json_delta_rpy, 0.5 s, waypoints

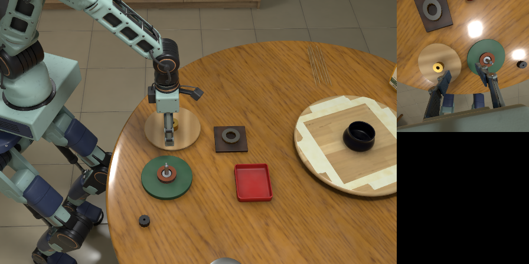R 435 56 117, 1 0 -100, 38 -93 0, 72. Base. Camera 786 -791 1224, -19 61 -77, 95 32 2

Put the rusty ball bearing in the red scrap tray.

{"arm": {"position": {"x": 24.9, "y": -90.0, "z": -9.3}, "rotation": {"roll": -0.2, "pitch": 0.1, "yaw": 0.0}}}
